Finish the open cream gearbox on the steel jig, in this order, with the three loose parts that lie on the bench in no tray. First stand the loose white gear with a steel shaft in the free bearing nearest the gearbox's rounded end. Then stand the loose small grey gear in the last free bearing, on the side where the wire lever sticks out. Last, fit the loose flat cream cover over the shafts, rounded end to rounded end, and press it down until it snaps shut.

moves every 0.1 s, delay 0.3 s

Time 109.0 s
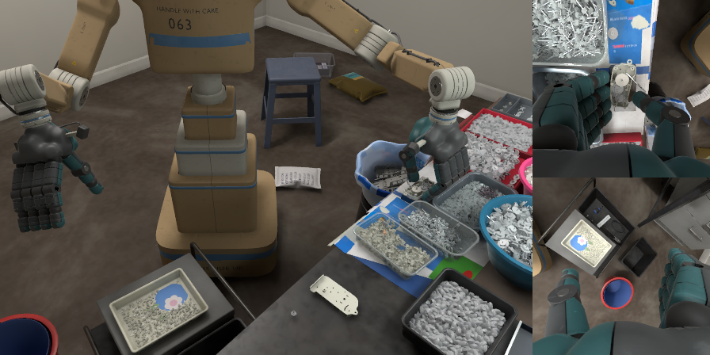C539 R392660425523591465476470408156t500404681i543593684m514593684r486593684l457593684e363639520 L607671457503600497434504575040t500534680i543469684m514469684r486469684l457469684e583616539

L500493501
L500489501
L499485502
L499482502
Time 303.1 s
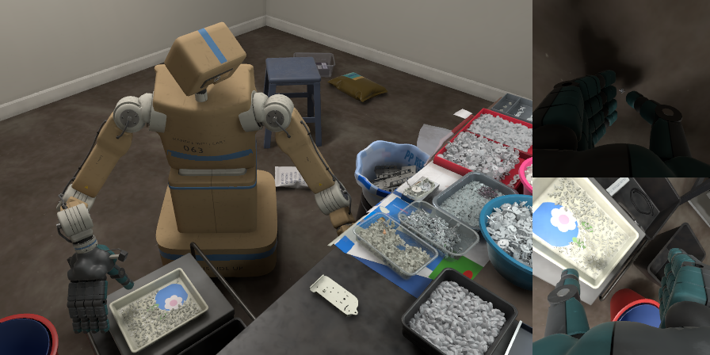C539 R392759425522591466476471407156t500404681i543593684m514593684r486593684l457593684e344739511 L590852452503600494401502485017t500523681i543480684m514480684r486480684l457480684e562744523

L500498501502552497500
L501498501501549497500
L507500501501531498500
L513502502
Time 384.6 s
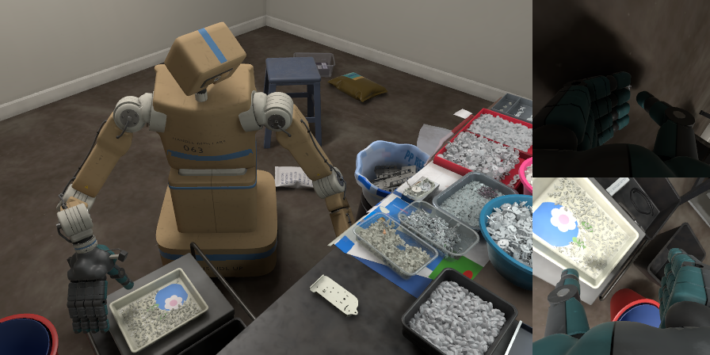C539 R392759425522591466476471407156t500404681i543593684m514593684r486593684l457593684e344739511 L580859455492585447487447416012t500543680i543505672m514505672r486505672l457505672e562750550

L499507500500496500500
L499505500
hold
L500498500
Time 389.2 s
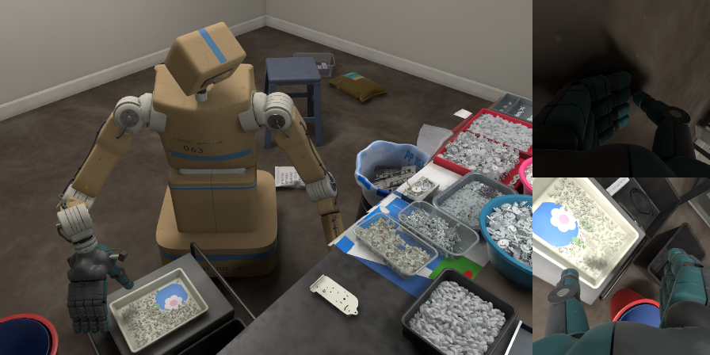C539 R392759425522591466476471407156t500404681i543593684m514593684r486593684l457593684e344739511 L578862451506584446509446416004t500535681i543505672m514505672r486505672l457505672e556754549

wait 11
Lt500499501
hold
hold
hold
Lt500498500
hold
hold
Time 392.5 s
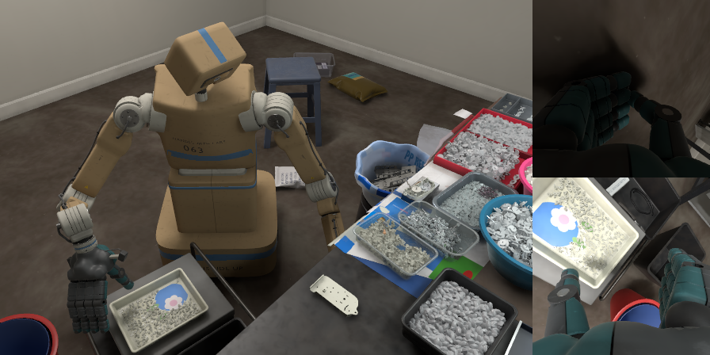C539 R392759425522591466476471407156t500404681i543593684m514593684r486593684l457593684e344739511 L578862451506584446509446416000t500523681i543505672m514505672r486505672l457505672e556754549

Li500501500m500501500r500501500l500501500
L499496500
L499494500
L500495500
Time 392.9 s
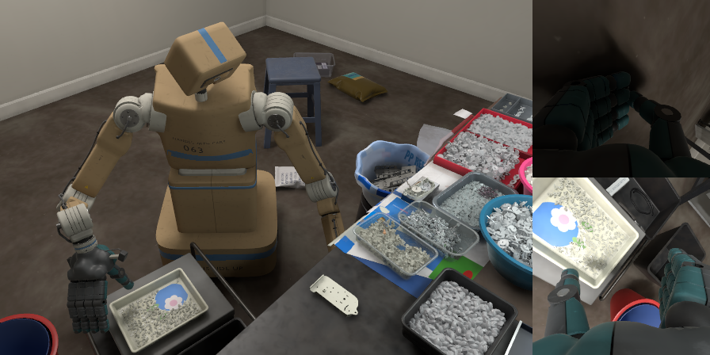C539 R392759425522591466476471407156t500404681i543593684m514593684r486593684l457593684e344739511 L578862451506584446509446416000t500522681i543504672m514504672r486504672l457504672e556754549

Lt500497499
Li500501499m500501499r500501499l500501499
hold
L500497500
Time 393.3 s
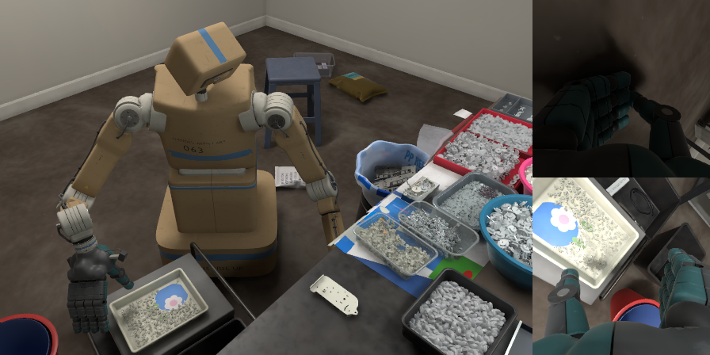C539 R392759425522591466476471407156t500404681i543593684m514593684r486593684l457593684e344739511 L578861451506584446509446416000t500522681i543504672m514504672r486504672l457505672e556754549

L500494500
L500491501
L499492500
hold
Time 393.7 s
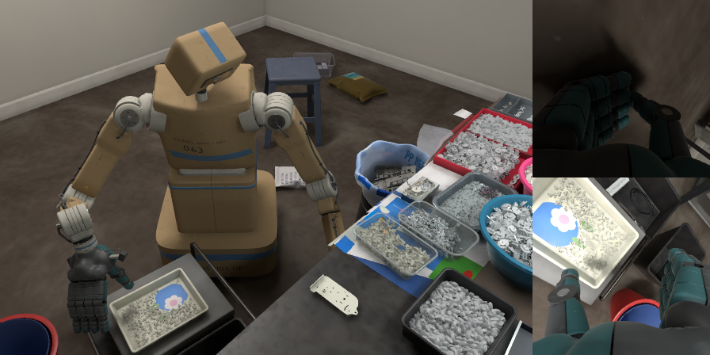C539 R392759425522591466476471407156t500404681i543593684m514593684r486593684l457593684e344739511 L578861451506584446509446416000t500522681i543505672m514505672r486505672l457505672e556754549

hold
hold
L498494501501503498500
L496490502502506496500
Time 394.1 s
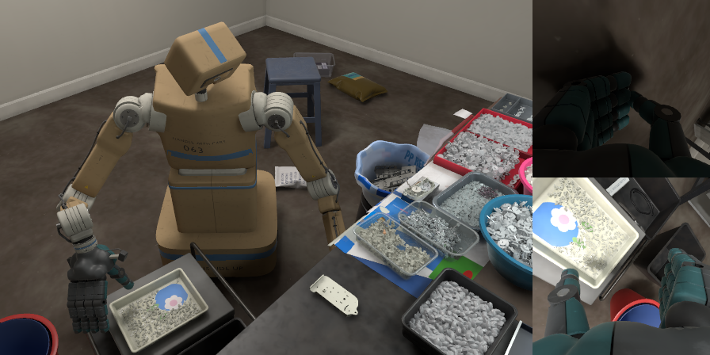C539 R392759425522591466476471407156t500404681i543593684m514593684r486593684l457593684e344739511 L578859451506584446509446416000t500522681i543505672m514505672r486505672l457505672e557753551

L495486503503509494500
L494484504504511492500
L491483504504512492500
L488485505504513492500
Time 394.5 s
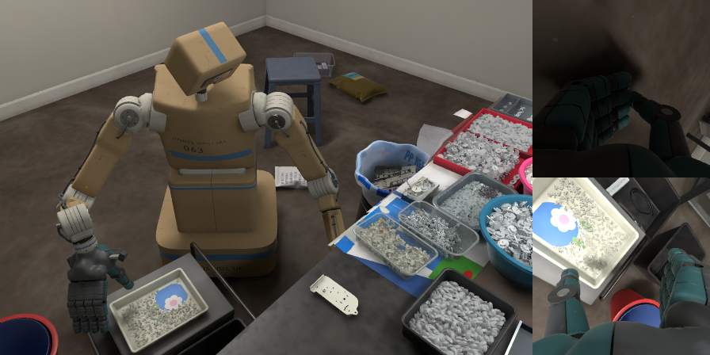C539 R392759425522591466476471407156t500404681i543593684m514593684r486593684l457593684e344739511 L577857451506585448501448415000t500522681i543505672m514505672r486505672l457505672e557753552

L486488505504514492500
L485489505504514493500
L485489506504514493500
L485489505503513493500
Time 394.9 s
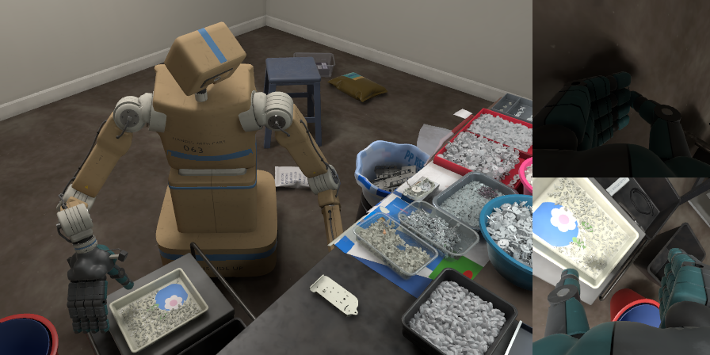C539 R392759425522591466476471407156t500404681i543593684m514593684r486593684l457593684e344739511 L573851453507587452479454414000t500522681i543505672m514505672r486505672l457505672e558752557

L488490505503511493500
L491492505503509494500
L495494502
hold
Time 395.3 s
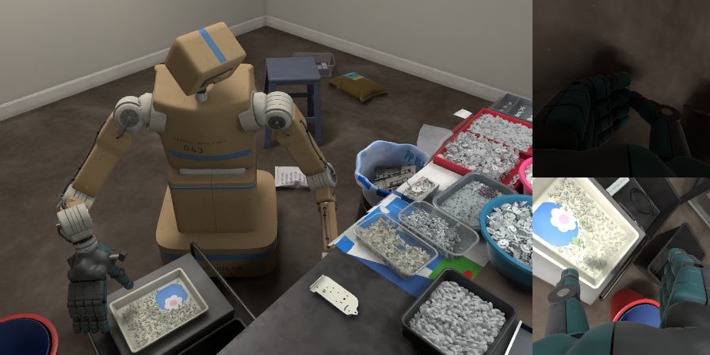C539 R392759425522591466476471407156t500404681i543593684m514593684r486593684l457593684e344739511 L566847456508589455457463418000t500522681i543505672m514505672r486505672l457505672e557753561

L500498500500501500500
hold
hold
hold
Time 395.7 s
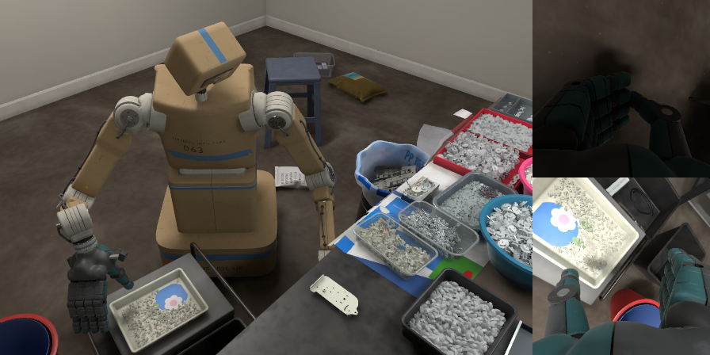C539 R392759425522591466476471407156t500404681i543593684m514593684r486593684l457593684e344739511 L565845457509590457450466420000t500522681i543505672m514505672r486505672l457505672e556753562

R500495500 L500495499
R500490500499500500500e504495500 L500490498e498495497
R499484500e506490502 L500485498499500500500e496490497
R499481501e509486502 L500481499e495486497
R500479501e510484502 L500479500e495483497
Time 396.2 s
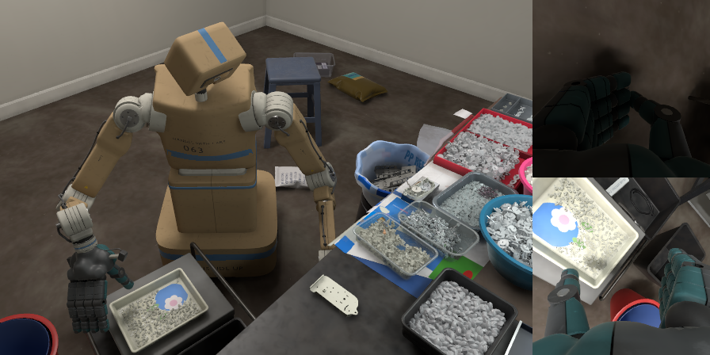C539 R392758425522591466476471407156t500404681i543593684m514593684r486593684l457593684e344739510 L565844456509590457450467420000t500522681i543505672m514505672r486505672l457505672e556753562

R500475500e510481501 L500475500e496481497
R500472500499500500500e508479500 L500472500e497480499
R499473501e508480500 L500474500e497481499
R499477501e509481501 L500477500e496482498
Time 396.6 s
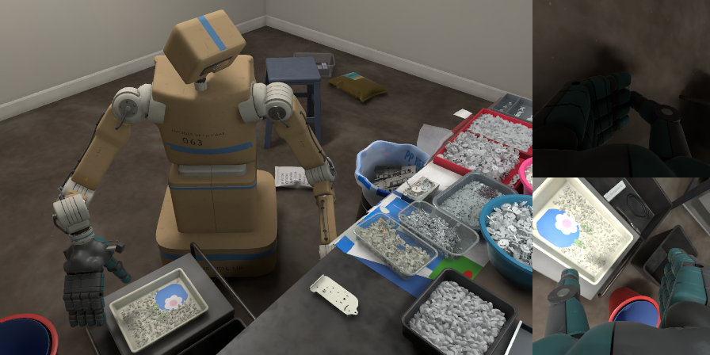C539 R392749425523591465476470408156t500404681i543593684m514593684r486593684l457593684e345732511 L565835455509589456449466421000t500522681i543505672m514505672r486505672l457505672e555747562

R500479501e510482501 L500479501e495482497
R500478501e510481501 L499478500e495482498
R499478501e509481501 L500478500e495481497
R500478501e509481501 L500478500e496481497
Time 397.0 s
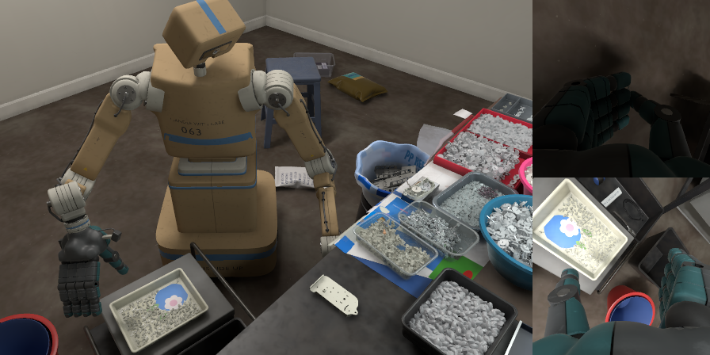C539 R392738425523591464476470408156t500404681i543593684m514593684r486593684l457593684e348722512 L565825455509589456450466421000t500522681i543505672m514505672r486505672l457505672e555738563

R500479501e509481501 L500478500e496481497
R500478500e509480500 L500477501e496481498
R499478501e508480500 L500478501e496481497
R500479501e508480501 L500480501e495481497
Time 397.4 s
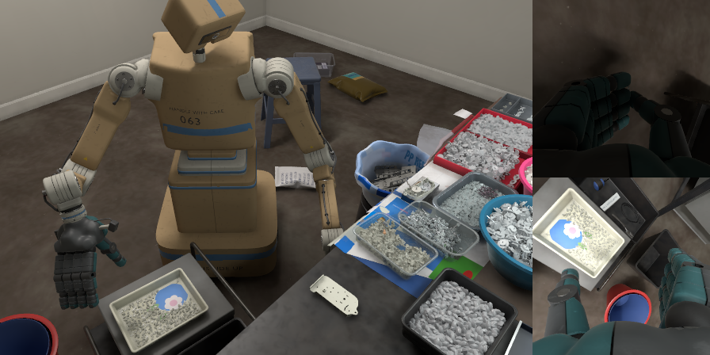C539 R392729425523591464476470408156t500404681i543593684m514593684r486593684l457593684e350714513 L565816455509589456450466421000t500522681i543505672m514505672r486505672l457505672e553730563

R499481501e508481502 L500480501e495481496
R500478501e508479501 L500478501e496480497
R500477501e508478500 L500477500e496480497
R500479501e508479500 L500479501e496480496
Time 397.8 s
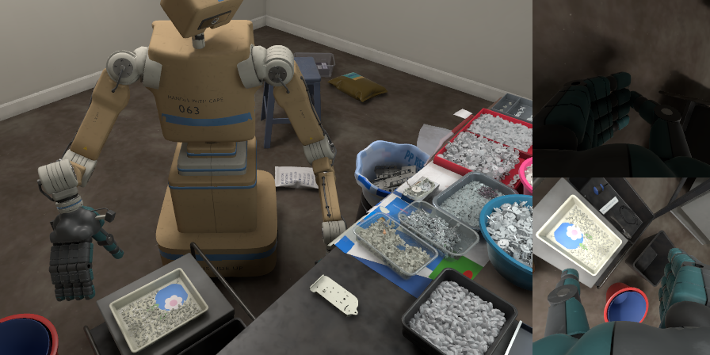C539 R392721425523591464476470408156t500404681i543593684m514593684r486593684l457593684e353705514 L565808455509589456450466421000t500522681i543505672m514505672r486505672l457505672e552721563

R499480501e507479500 L500480501e496480496
R499479501e507478500 L500478501e496480496
R500478501e507478500 L499476500e497479497
R500479501e507478500 L499479501e496480496
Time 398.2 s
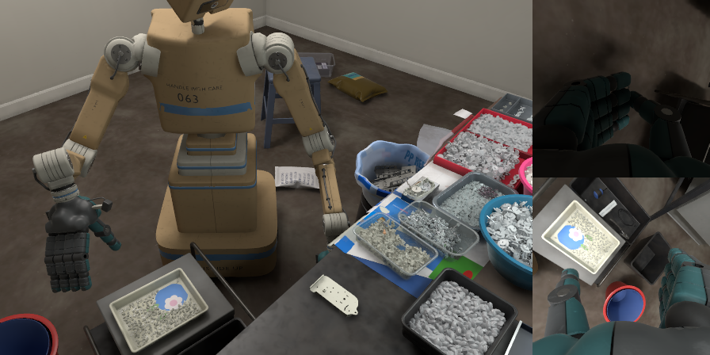C539 R392712425522591465476470408156t500404681i543593684m514593684r486593684l457593684e355695515 L565799456509589456449466421000t500522681i543505672m514505672r486505672l457505672e551712563

R500479501e507478500 L500480501e496480496
R499479501501500500500e506478499 L500479501e497480496
R499479501e506478499 L500478501e497480496
R500480501e506479500 L500479502e497480496
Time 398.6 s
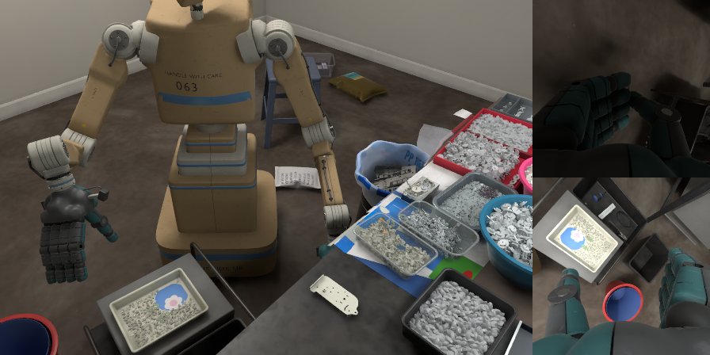C539 R392703425522591465476470408156t500404681i543593684m514593684r486593684l457593684e357686516 L565790456509589456450466421000t500522681i543505672m514505672r486505672l457505672e550703563

R500482501e507480501 L500481502e496480495
R500485501e507481503 L500485502e495479493
R499490501e506486502 L500490501e496485492
L499494501e497493494
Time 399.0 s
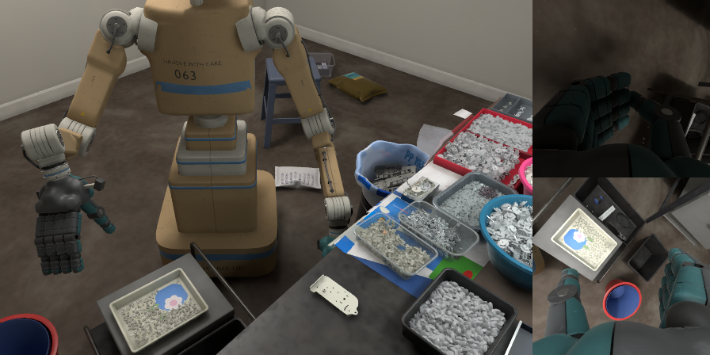C539 R392695425523591465476471407156t500404681i543593684m514593684r486593684l457593684e359677517 L565782456509589456449466421000t500522681i543505672m514505672r486505672l457505672e549694563

L499497502501499500500e499499496
hold
hold
hold
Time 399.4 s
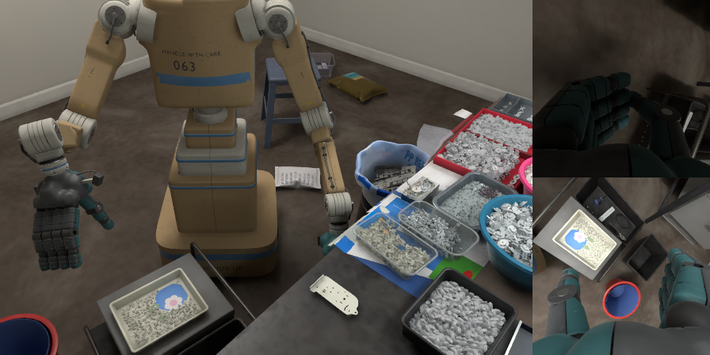C539 R392693425522591466476471407156t500404681i543593684m514593684r486593684l457593684e360671518 L565779457509590456450466420000t500522681i543505672m514505672r486505672l457505672e547688562

hold
L493488498500502500500
R500498501 L485477497500503500500
L479466498501503499500
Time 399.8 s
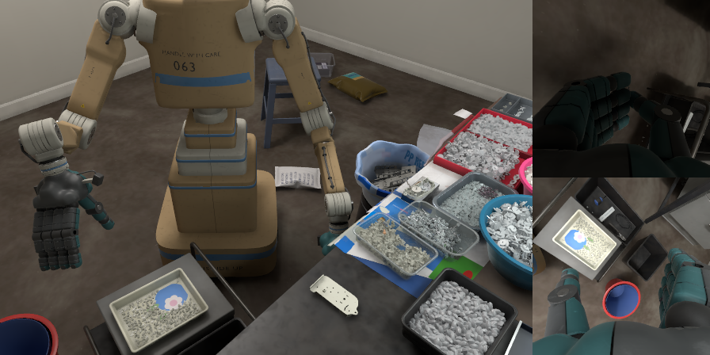C539 R392692425522591465476471407156t500404681i543593684m514593684r486593684l457593684e360671518 L565779457509590457450467420000t500522681i543505672m514505672r486505672l457505672e548688562

L475459500501503498500
L475453501501503497500
L477452502501503498500
L480451501500502498500
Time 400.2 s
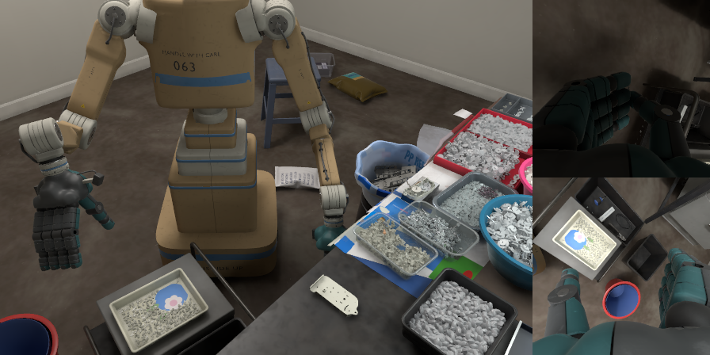C539 R392692425522591465476471407156t500404681i543593684m514593684r486593684l457593684e360671518 L558768456508590457447468422000t500522681i543505672m514505672r486505672l457505672e547689565

L481450499500502498500
L483449497501502498500
L484448494501502498500
L485448492501502498500
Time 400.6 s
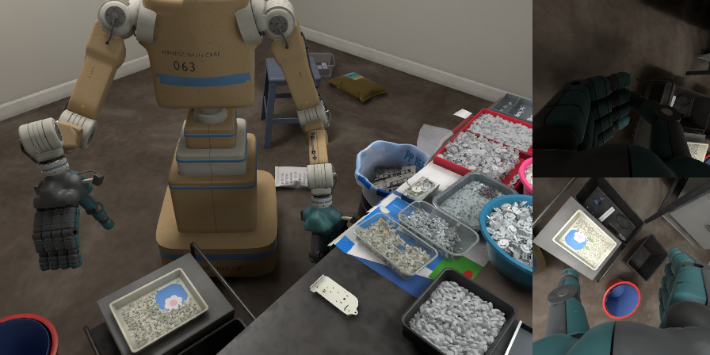C539 R392692425522591465476471407156t500404681i543593684m514593684r486593684l457593684e360671518 L549748456510590457443470424000t500522681i543505672m514505672r486505672l457505672e545690568

L485448492501503498500
L486449490501503499500
L488449488501503499500
L489449484501503499500
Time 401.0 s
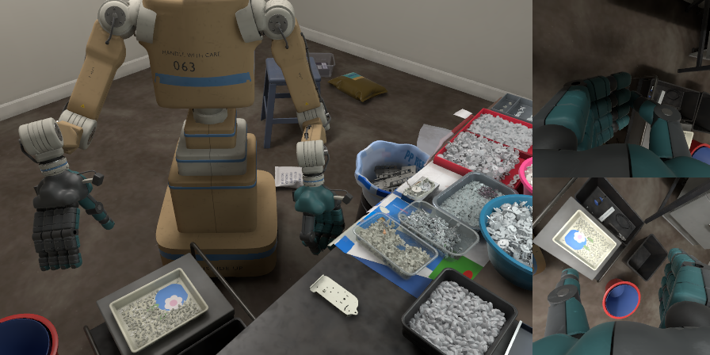C539 R392692425522591465476471407156t500404681i543593684m514593684r486593684l457593684e360671518 L543728454512590457440472425000t500522681i543505672m514505672r486505672l457505672e545689563

L490450481500504499500
L491452478499504499500
L492452475498503500500
L494453473498503500500
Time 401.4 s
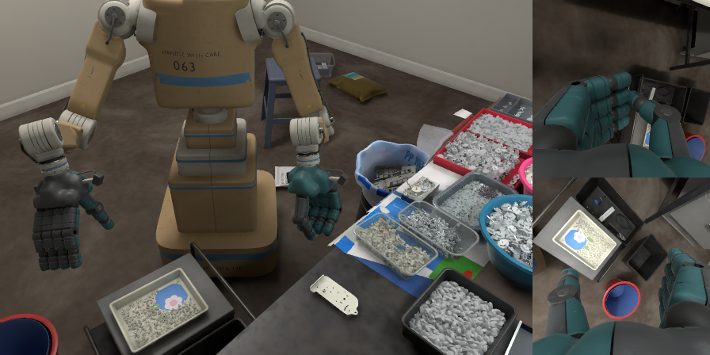C539 R392692425522591465476471407156t500404681i543593684m514593684r486593684l457593684e360671518 L537707449511590457436474428000t500522681i543505672m514505672r486505672l457505672e546686549

L496455471499503501500
L498458469499503501500
L500460466500503501500
L505467462502502501500
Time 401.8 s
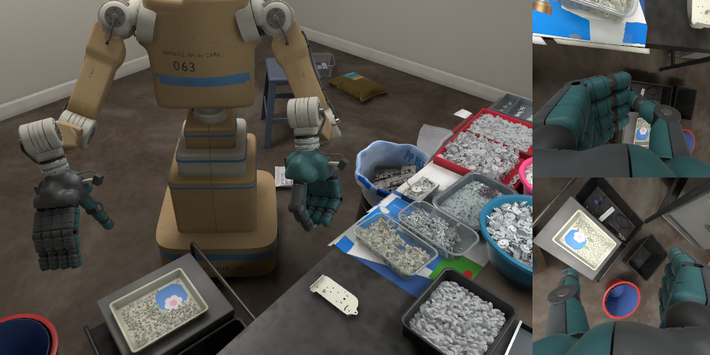C539 R392692425522591465476471407156t500404681i543593684m514593684r486593684l457593684e360671518 L533685437509589455431473432000t500522681i543505672m514505672r486505672l457505672e548677531

L510475457504501501500
L514488458506500501500
L516498461507500501500
L517504467507500501500
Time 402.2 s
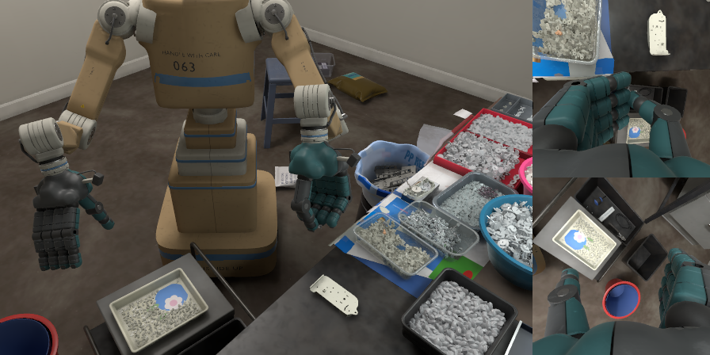C539 R392692425522591465476471407156t500404681i543593684m514593684r486593684l457593684e360671518 L535670420506590457430474434000t500522681i543505672m514505672r486505672l457505672e549663514

L515506472507500501500
L511506481505500501500
L507504489503500501500
L504501496501500500500
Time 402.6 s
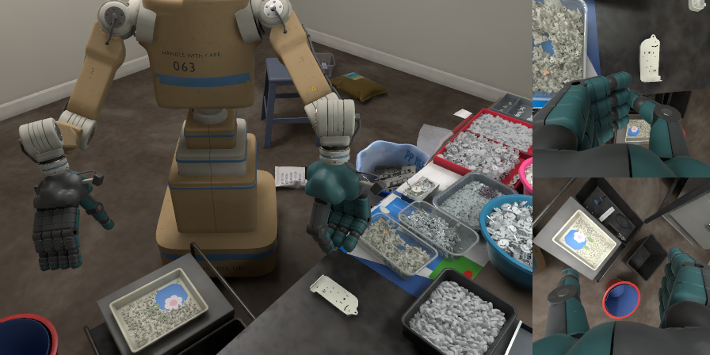C539 R392692425522591465476471407156t500404681i543593684m514593684r486593684l457593684e360671518 L542670403504595469430481431000t500522681i543505672m514505672r486505672l457505672e545647499

hold
hold
hold
hold
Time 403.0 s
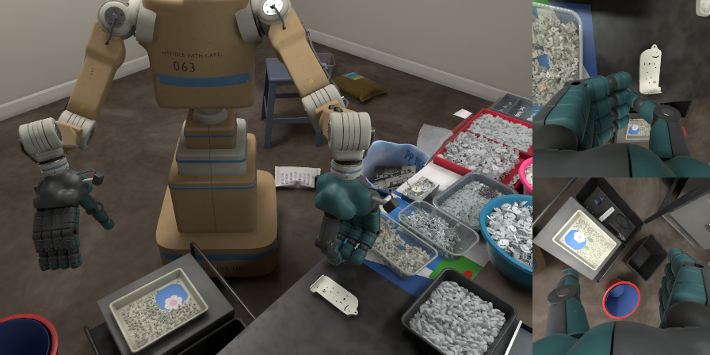C539 R392692425522591465476471407156t500404681i543593684m514593684r486593684l457593684e360671518 L544671399502597474430483431000t500522681i543505672m514505672r486505672l457505672e543637493

hold
L500499502
hold
hold
L499498502
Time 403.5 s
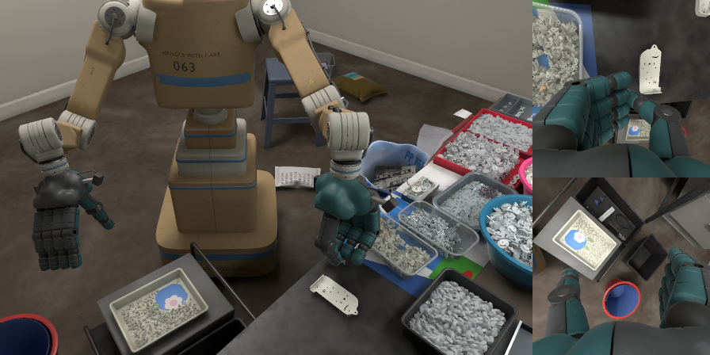C539 R392692425522591465476471407156t500404681i543593684m514593684r486593684l457593684e360671518 L544672399503596474430483431000t500522681i543505672m514505672r486505672l457505672e543638494

hold
hold
hold
hold
hold
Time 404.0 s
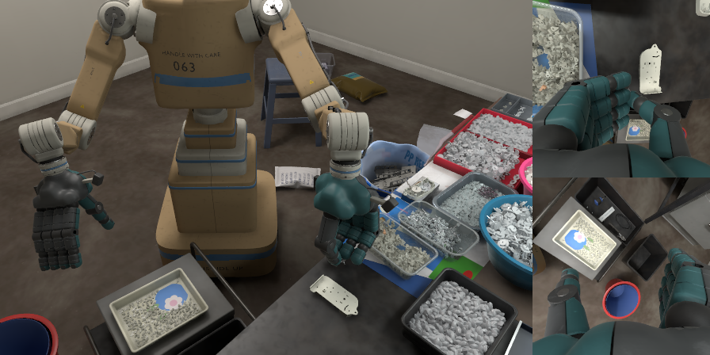C539 R392692425522591465476471407156t500404681i543593684m514593684r486593684l457593684e360671518 L544672399503596474430483431000t500522681i543505672m514505672r486505672l457505672e543639494

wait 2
L496498499500506498500
L493498495501513497500
L491498494501516496500i500499500m500499500r500499500l500499500
L492498495500519495500i500499501m500499501r500499501l500499501
L495498498500530492500
L498497500501542489500m500501500r500501500
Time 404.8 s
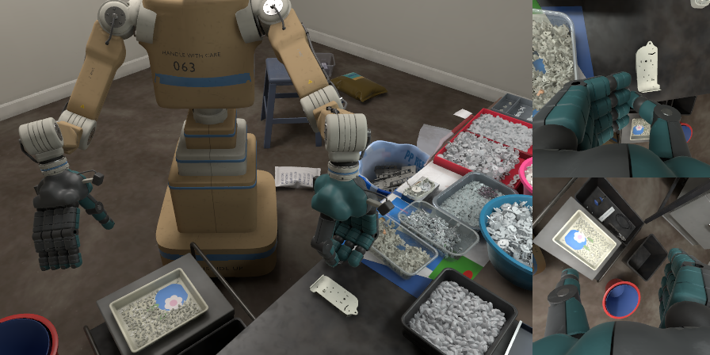C539 R392692425522591465476471407156t500404681i543593684m514593684r486593684l457593684e360671518 L543672397502597474423485438000t500522681i543505672m514505672r486505672l457505672e541637493

L499498502501547487500i500501499l500501499
L499498502501548487500
L500499502501548487500i500501500l500501500
L500498501501548487500
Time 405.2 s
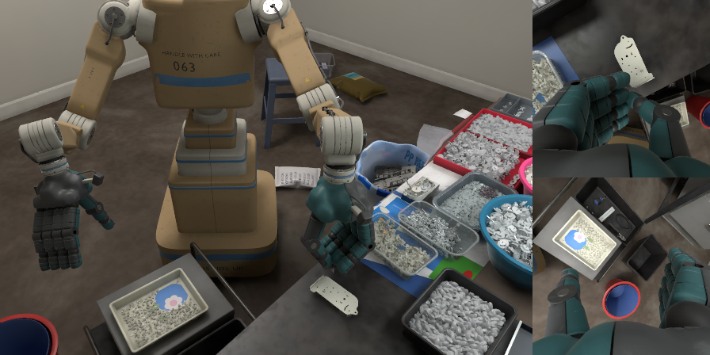C539 R392692425522591465476471407156t500404681i543593684m514593684r486593684l457593684e360671518 L540672396502597475403496477000t500521681i543504673m514504673r486504673l457504673e539636491

L500498502501548487500
L500498502501548488500
L500498502501548488500
L500498501501547487500
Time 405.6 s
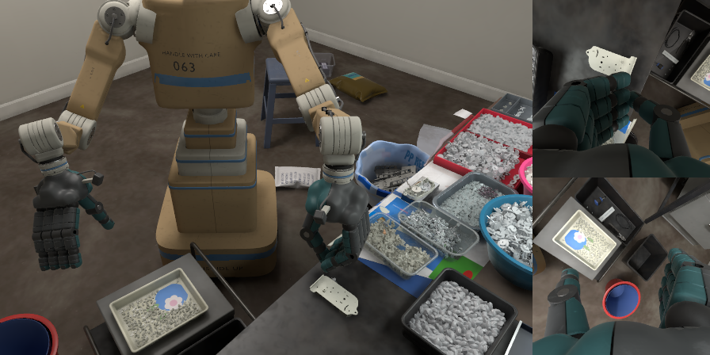C539 R392692425522591465476471407156t500404681i543593684m514593684r486593684l457593684e360671518 L540672396503597474414516549000t500521681i543504672m514504672r486504672l457504672e539636491

L500498501501548487500
L499498502502548487500
L500498502501547487500
L500498502501548487500
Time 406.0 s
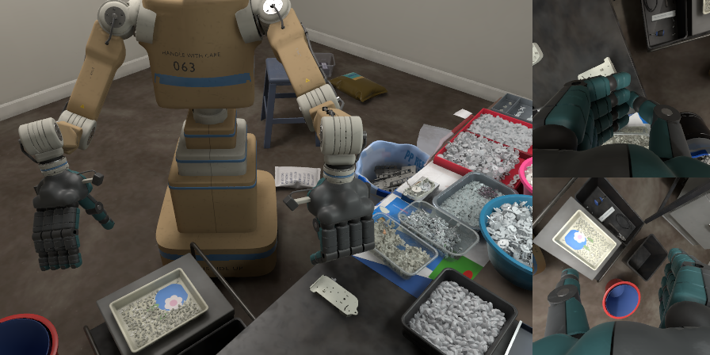C539 R392692425522591465476471407156t500404681i543593684m514593684r486593684l457593684e360671518 L540672396502596474472526593000t500521681i543504672m514504672r486504672l457504672e539636492

L500498502501548487500
L500497501501547487500
L500498501502547487500
L500499502502544488500
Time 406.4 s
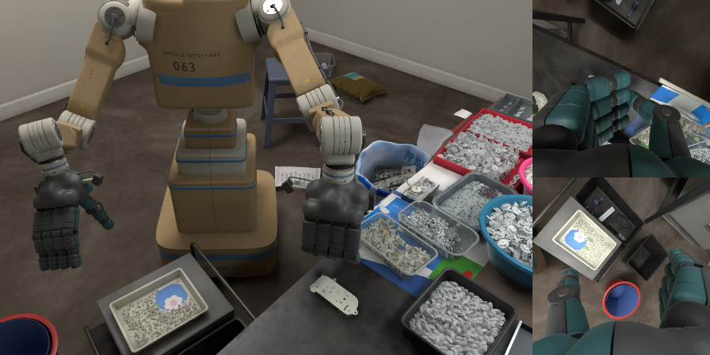C539 R392692425522591465476471407156t500404681i543593684m514593684r486593684l457593684e360671518 L540672396503596474546522586000t500521681i543504672m514504672r486504672l457504672e539636492

L499502502501528493500
L500506502
L500506502500501500500
L500503502
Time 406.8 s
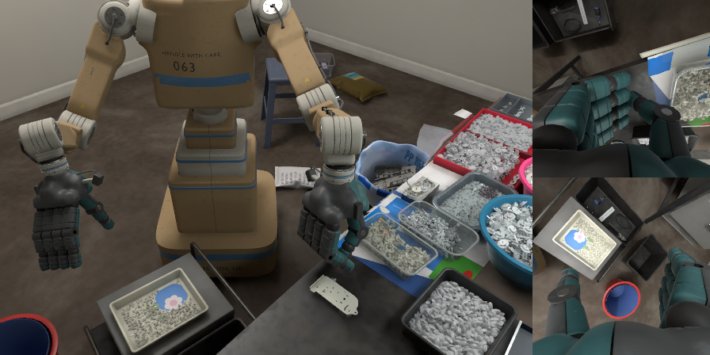C539 R392692425522591465476471407156t500404681i543593684m514593684r486593684l457593684e360671518 L540672395503597474594507535000t500521681i543504672m514504672r486504672l457504672e539636491

L499500502
hold
hold
hold
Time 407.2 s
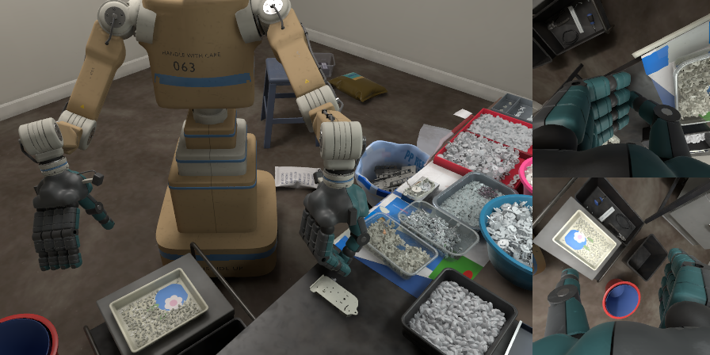C539 R392692425522591465476471407156t500404681i543593684m514593684r486593684l457593684e360671518 L540675396502597474596505526000t500521681i543504672m514504672r486504672l457504672e539637492

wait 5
L500490501t500504500i500474511m500477510r500477510l500474511
L500482500499500499500t500505500m500478510r500478510
L498479497497501499500i500478509m500478509r500478509l500478509
L497484493495502499500
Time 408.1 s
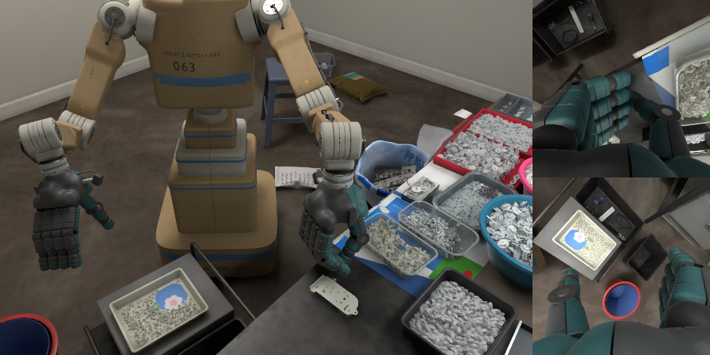C539 R392692425522591465476471407156t500404681i543593684m514593684r486593684l457593684e360671518 L540675396502597474596505527000t500521681i543504672m514504672r486504672l457504672e539637492

L495489487493504498500t500501500i500495501m500495501r500495501l500495501
L493493483491505497500
L492495482490505497500
L493495482490505497500
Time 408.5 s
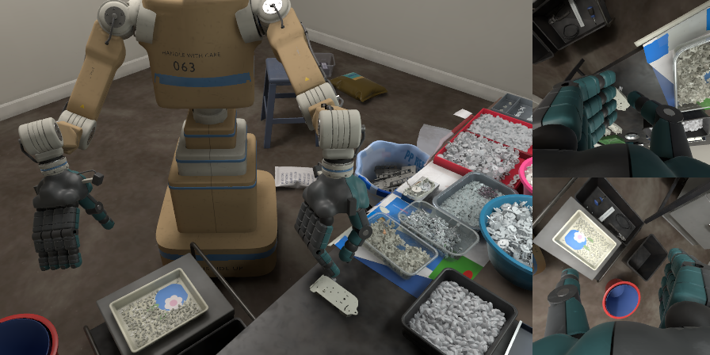C539 R392692425522591465476471407156t500404681i543593684m514593684r486593684l457593684e360671518 L540667393503595469597505524020t500525681i543479684m514479684r486479684l457479684e539635491

L494495483490504497500
L494496485491504497500
L496497492
hold
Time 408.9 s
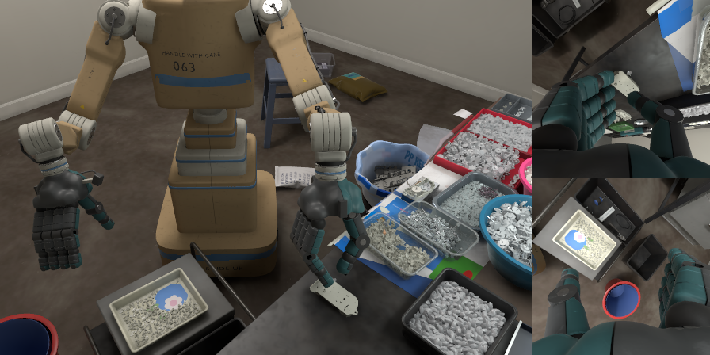C539 R392692425522591465476471407156t500404681i543593684m514593684r486593684l457593684e360671518 L536666384505590456599503516022t500525681i543478683m514478683r486478683l457478683e536636491

L501498502499500500500
hold
hold
hold
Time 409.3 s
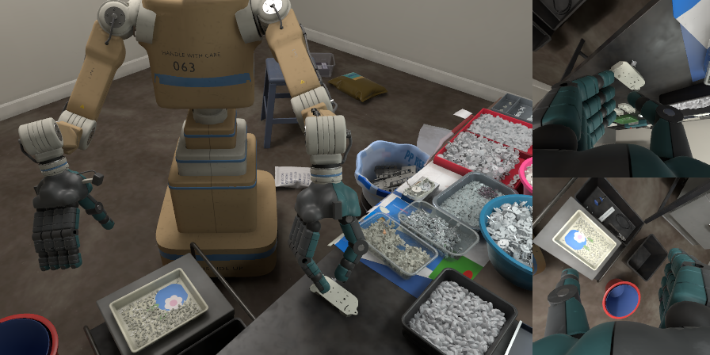C539 R392692425523591465476471407156t500404681i543593684m514593684r486593684l457593684e360671518 L535665380505587451599502513022t500525681i543478683m514478683r486478683l457478683e535637491

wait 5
L508497501496501500500
L516497501491502499500
L521498501489503499500
L522498500489503499500
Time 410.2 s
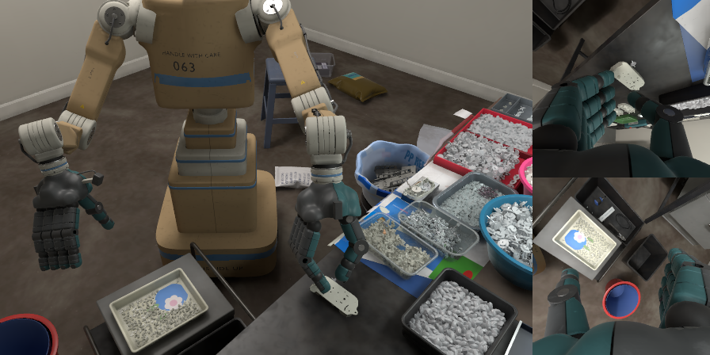C539 R392692425523591465476471407156t500404681i543593684m514593684r486593684l457593684e360671518 L535665380505586450599502513022t500525681i543478683m514478683r486478683l457478683e535638491

L522497500489503499500
L521498501489503499500
L520499501490503499500
L518501500491502499500
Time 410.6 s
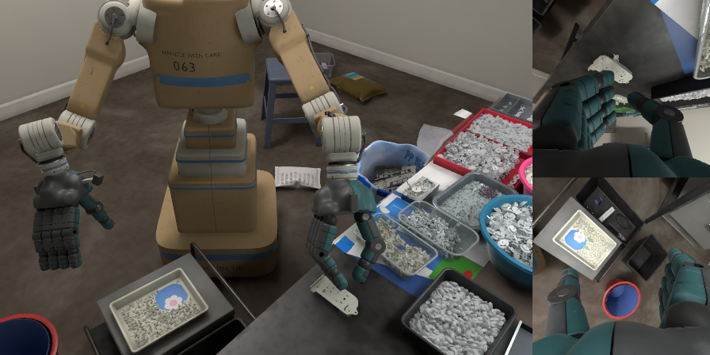C539 R392692425523591465476471407156t500404681i543593684m514593684r486593684l457593684e360671518 L545665379504577437600502509022t500525681i543478683m514478683r486478683l457478683e544645497

L511506500494501499500
L503511501497501500500
L500508502
hold
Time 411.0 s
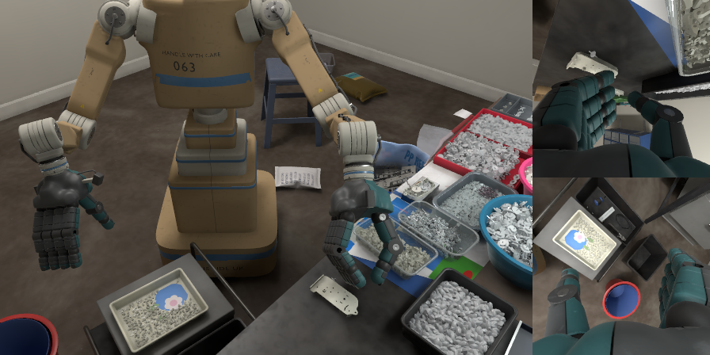C539 R392692425522591465476471407156t500404681i543593684m514593684r486593684l457593684e360671518 L553665379503568426600501505022t500525681i543478683m514478683r486478683l457478683e552650505

hold
hold
L499499501
hold
